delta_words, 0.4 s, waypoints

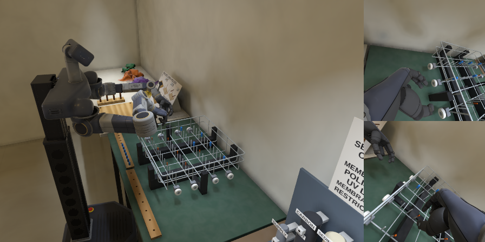R -126 756 1347, 2 100 2, 86 -3 50, 10, tips 15 29 125, 15 65 125, 7 43 74, -10 40 66, -22 40 59. L -107 815 1619, 4 47 -88, -86 -43 -27, 46, tips 14 -16 124, 23 -77 125, 6 -78 125, -10 -40 66, -22 -39 59. Base. Camera 986, 0 48 88, 100 0 0

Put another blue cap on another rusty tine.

R left 146 down 5 away 53 tipaway 1 ccw 25 open 1t500499500i500501500m499500500r500500500l500500499 L right 0 close 1t500500500i500500500m500500500r500500500l500500500
